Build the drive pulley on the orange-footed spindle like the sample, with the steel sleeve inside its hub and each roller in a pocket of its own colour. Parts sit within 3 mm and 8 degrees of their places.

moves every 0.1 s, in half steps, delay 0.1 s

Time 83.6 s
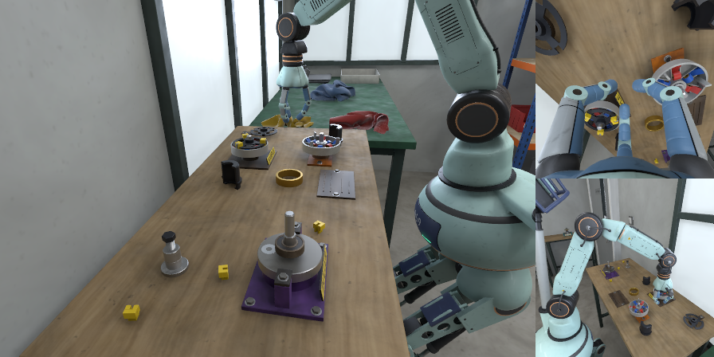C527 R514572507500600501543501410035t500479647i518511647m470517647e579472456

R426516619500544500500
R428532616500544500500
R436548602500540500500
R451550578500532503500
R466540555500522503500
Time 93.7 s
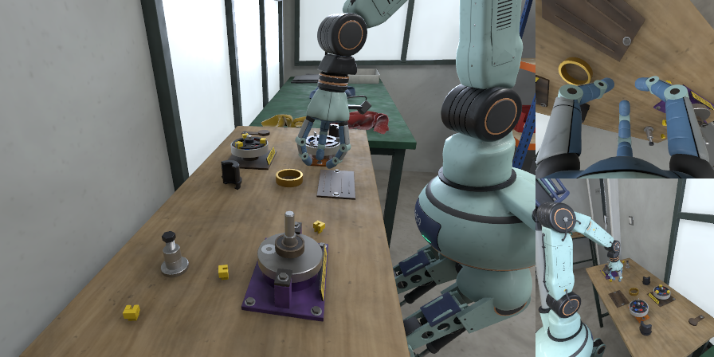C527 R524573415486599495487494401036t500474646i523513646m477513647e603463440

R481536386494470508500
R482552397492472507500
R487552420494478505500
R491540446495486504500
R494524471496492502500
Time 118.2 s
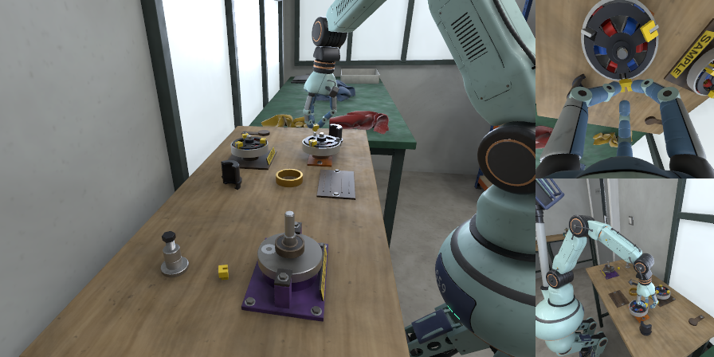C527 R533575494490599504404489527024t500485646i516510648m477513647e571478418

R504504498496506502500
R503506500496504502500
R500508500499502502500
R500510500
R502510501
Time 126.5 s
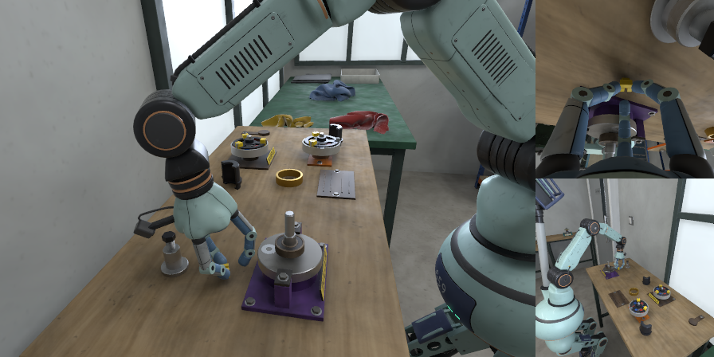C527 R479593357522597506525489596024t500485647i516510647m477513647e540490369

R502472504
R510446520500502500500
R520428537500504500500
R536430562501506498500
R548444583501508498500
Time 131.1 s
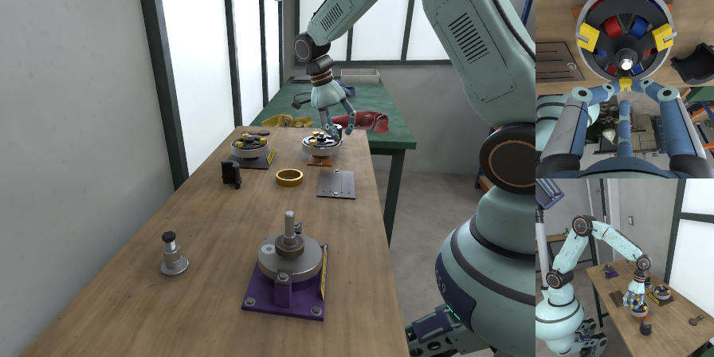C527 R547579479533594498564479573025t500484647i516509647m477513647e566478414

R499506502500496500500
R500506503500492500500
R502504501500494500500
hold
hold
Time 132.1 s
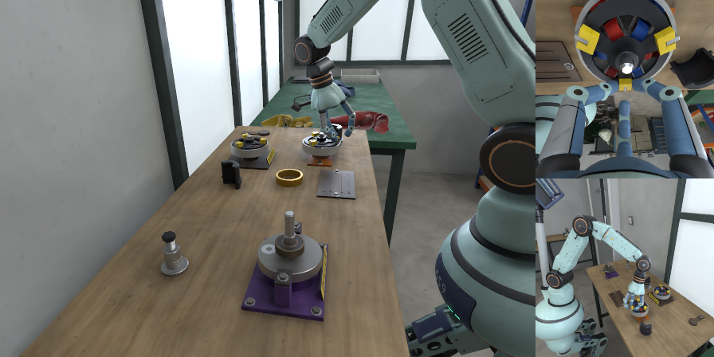C527 R547580479533594500562479576029t500481646i519511647m477513647e566478414

hold
Rt500497501i501501499
hold
hold
hold
R500486500t500494500i505503500m496502500
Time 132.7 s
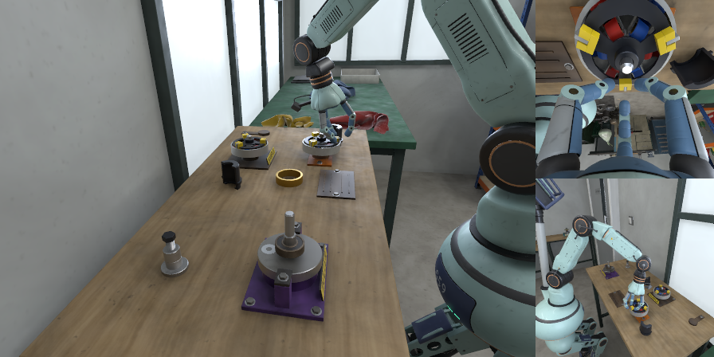C527 R547580479533594500562479576034t500475647i521512646m477513647e566478414

R500470500t500482500i516509500m486508500
R501446498500500503500t500471500i525515500m476514500
R502426497501500506500t500465500i532518500m469518500
R506414492500500510500t500463499i534520499m466520499
R508414489500500517500t500471499i525514500m475515499
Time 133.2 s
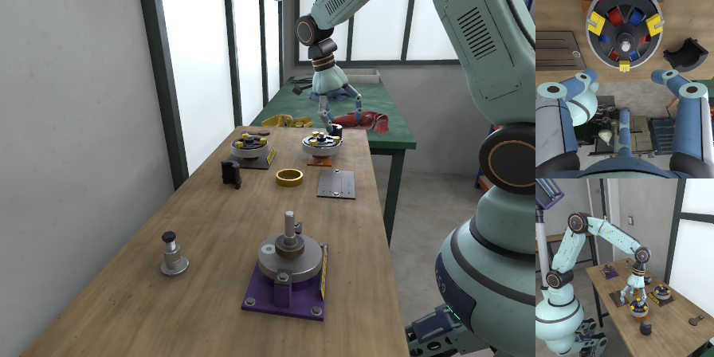C527 R548567479530595500562480576097t500442647i548528648m452528648e569475410

R512426484499500524500t500481499i517510499m483510498
R514446481500500527500t500493500m492505499
R513468482500500527500t500498500
R511488486499500524500
R508498489500500517500
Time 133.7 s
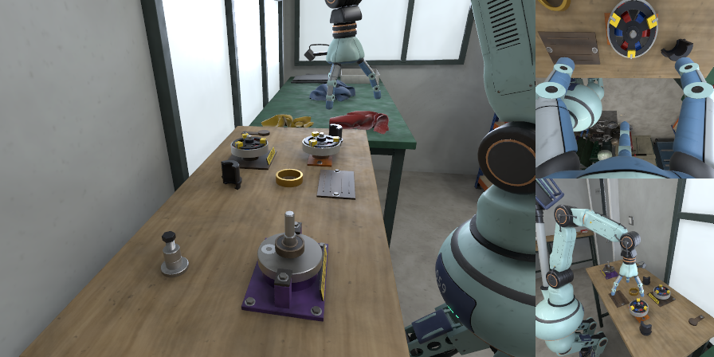C527 R550552474507600500565495576142t500418647i571541647m429541646e580467398

R505500494500500510500
R504500498
hold
hold
hold
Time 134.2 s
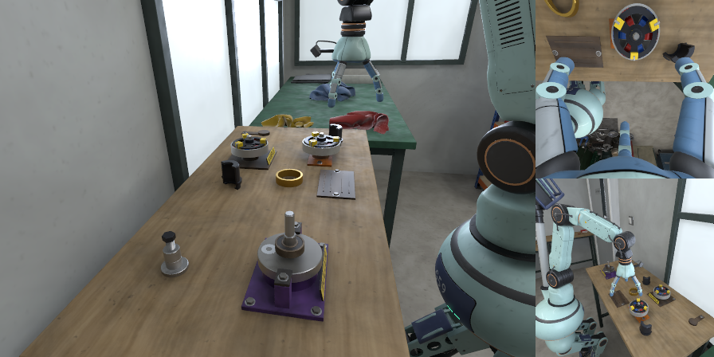C527 R551552473500600500565500576142t500418646i571541647m429541646e582466395

hold
hold
hold
hold
hold
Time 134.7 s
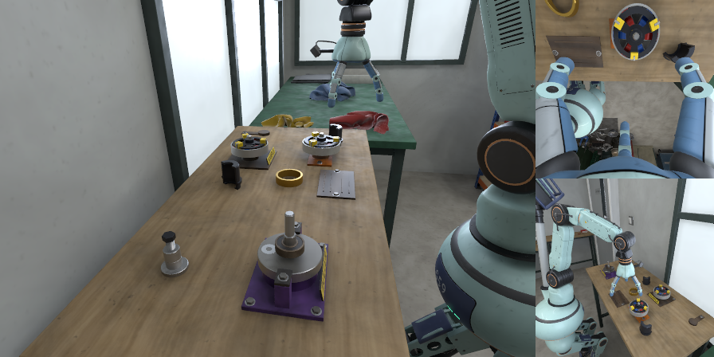C527 R551552473500600500565500576142t500418646i571541647m429541646e582466395

done
